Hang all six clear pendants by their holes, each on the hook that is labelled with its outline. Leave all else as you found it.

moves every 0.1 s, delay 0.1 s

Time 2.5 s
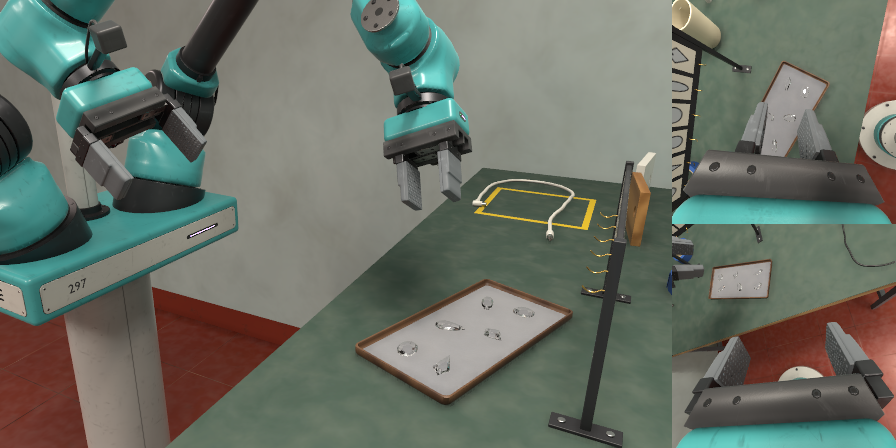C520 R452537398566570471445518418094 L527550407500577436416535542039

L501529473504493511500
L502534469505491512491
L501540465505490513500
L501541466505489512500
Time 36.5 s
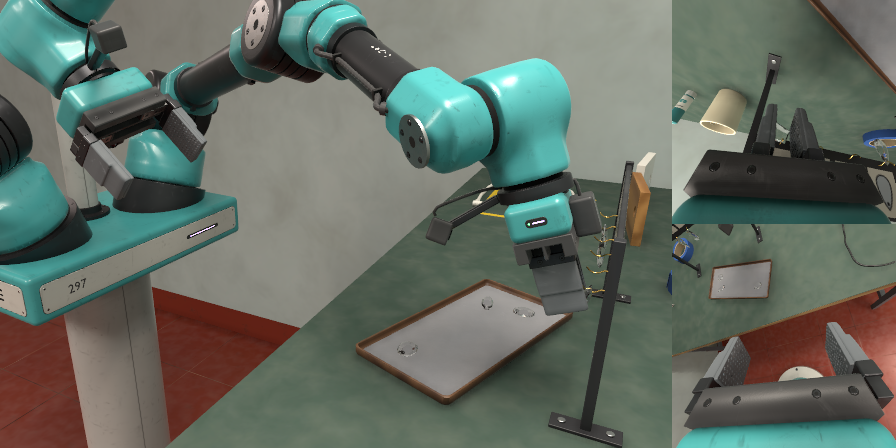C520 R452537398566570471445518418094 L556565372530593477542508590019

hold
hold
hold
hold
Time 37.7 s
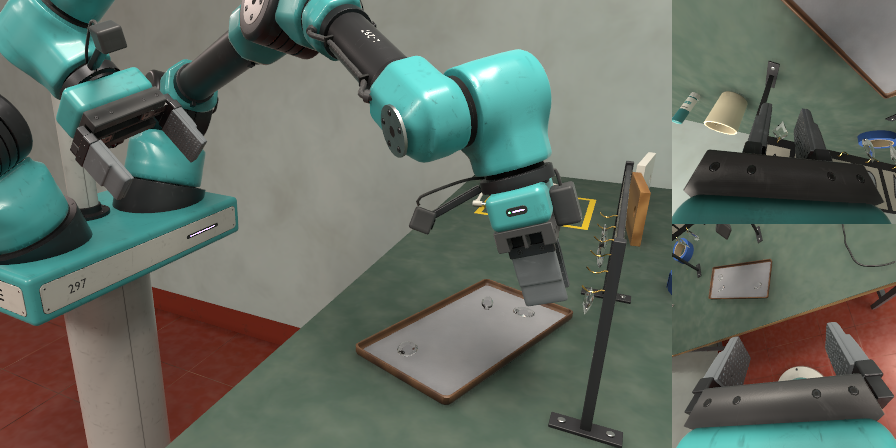C520 R452537398566570472445518418094 L550562376527593477540511591026

L495507528492479517500
L497509529491477518500
L499510528492476518500
L500510527493475518500
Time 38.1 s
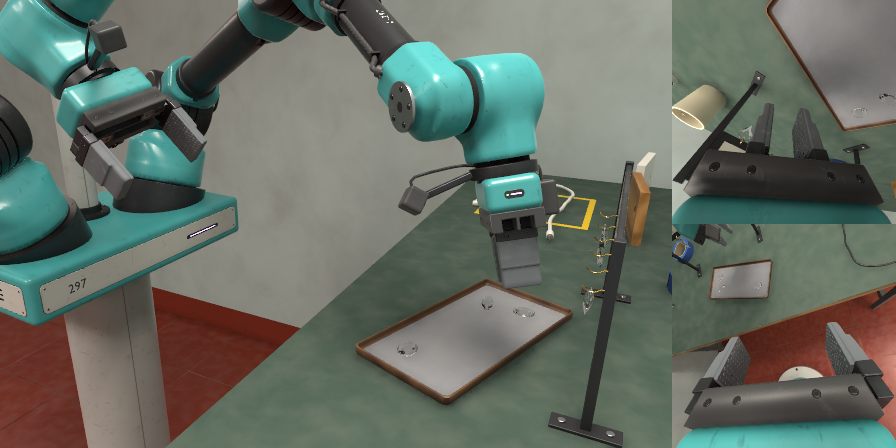C520 R452537398566570472445518418094 L548565388512595472504528596026

L501510526493475518500
L501511526493474518500
L501511524494474518500
L502511525494474518500
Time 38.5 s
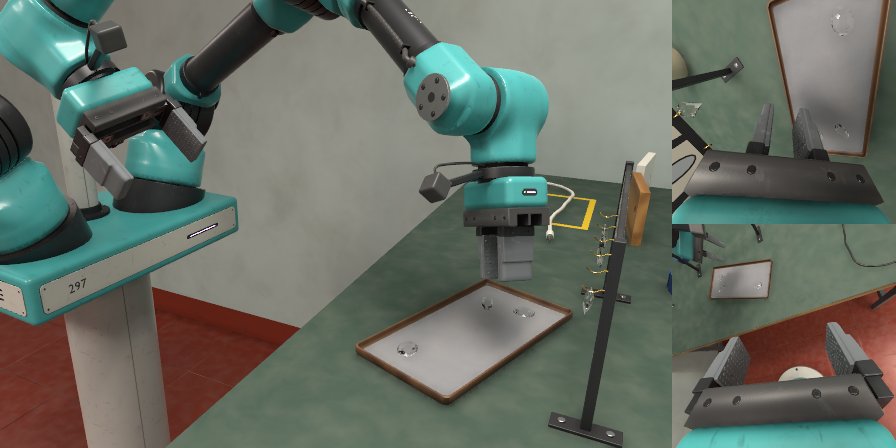C520 R452537398566570472445518418094 L548570399499593464460533586026

L503511525495475517500
L503512524495475517500
L503514523496474517500
L504513523496474517500
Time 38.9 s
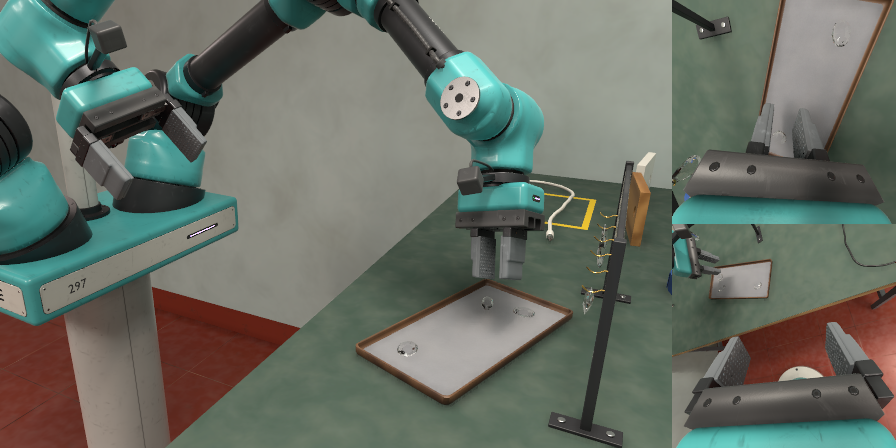C520 R452537398566570472445518418094 L549575410491589455423523560026

L503513520497477516500
L503514517498481514500
L502514513499486510500
L501513510499489507500
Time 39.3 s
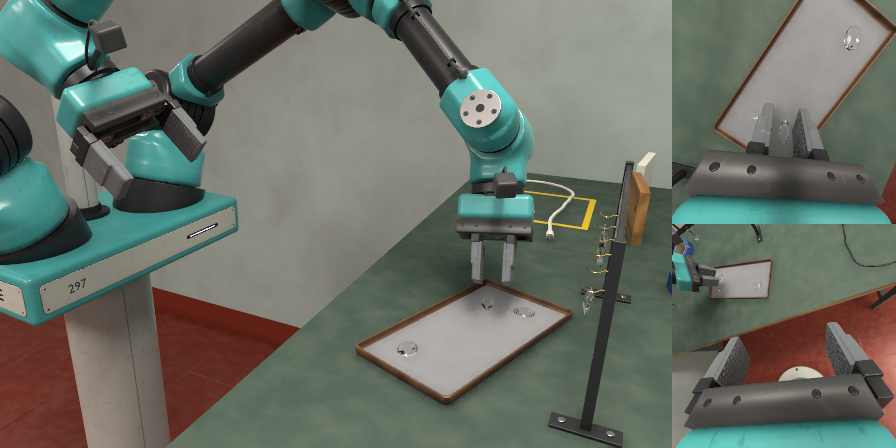C520 R452537398566570472445518418094 L550581418487585448405505531026

L500508505500494504500
hold
L500500500
hold
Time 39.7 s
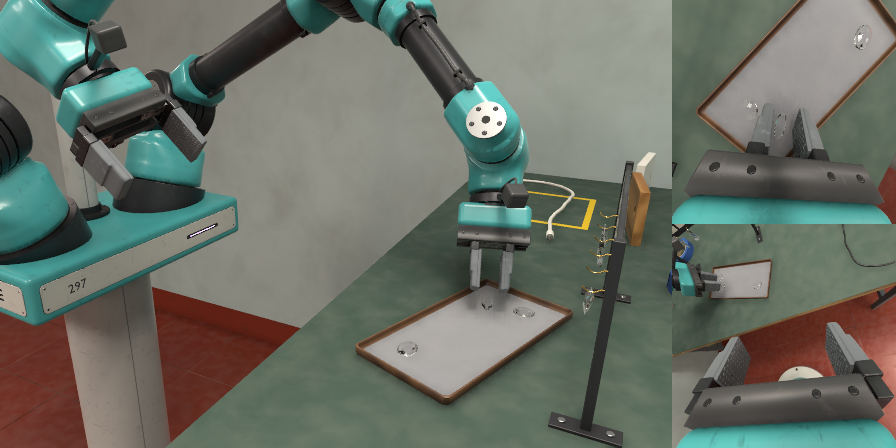C520 R452537398566570471445518418094 L551584420487584447403500524026

L500501500
L500505500
L500509500
L500510500
L500508500
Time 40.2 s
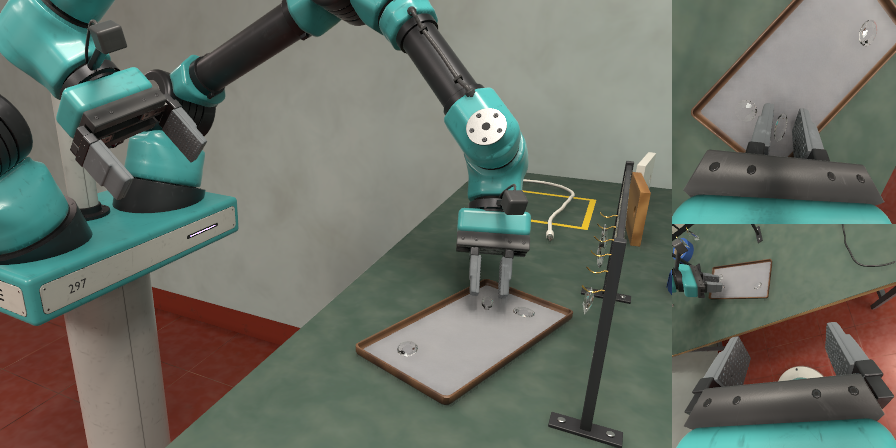C520 R452537398566570471445518418094 L551587420487584447403500524026

L500505500
L500503500
L500502500
hold
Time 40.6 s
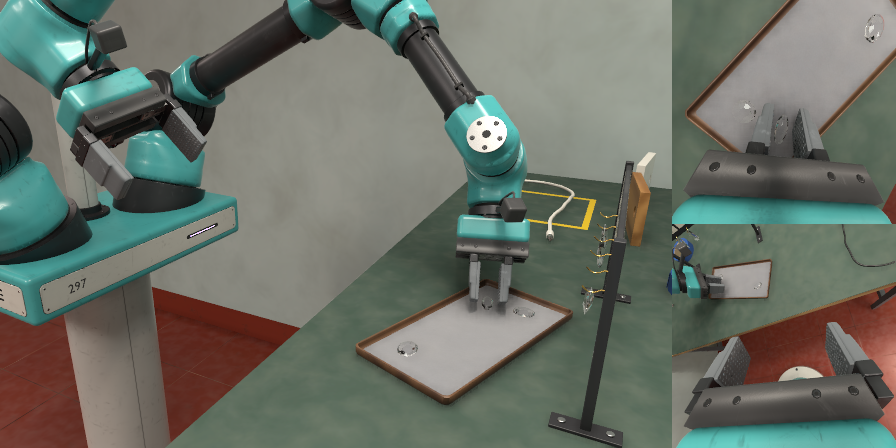C520 R452537398566570471445518418094 L551589420487584447403500524026

L500500500500500500484
hold
hold
hold
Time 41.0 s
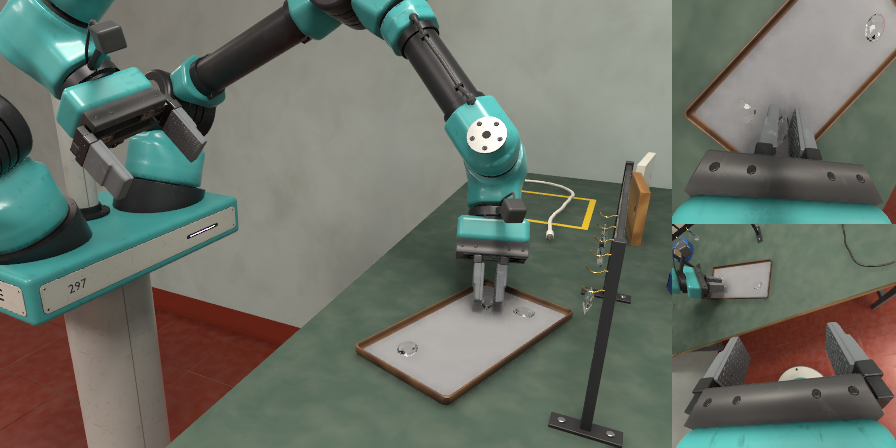C520 R452537398566570471445518418094 L551589420487584447403500524015

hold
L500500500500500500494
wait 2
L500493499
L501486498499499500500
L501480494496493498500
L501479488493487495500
